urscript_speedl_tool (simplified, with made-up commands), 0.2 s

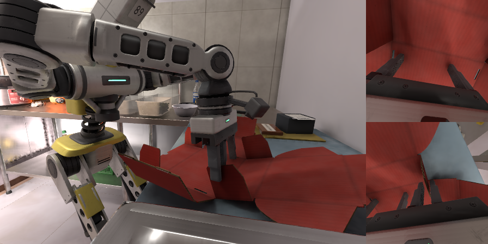R 74 184 329, 10 99 -7, -58 0 -82, 16. L 125 233 471, 18 98 -12, -56 0 -83, 110. Base. Camera 249, 0 24 97, 100 -1 0

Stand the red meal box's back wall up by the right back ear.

right: speedl(in_tool([0.060, 0.001, 0.013, -0.01, 0.03, -0.01]), a=5)
right: rq_move(218)
left: speedl(in_tool([0.000, 0.000, 0.000, 0.00, 0.00, 0.00]), a=5)
left: rq_move(0)
set_base([0.000, 0.000, 0.00])
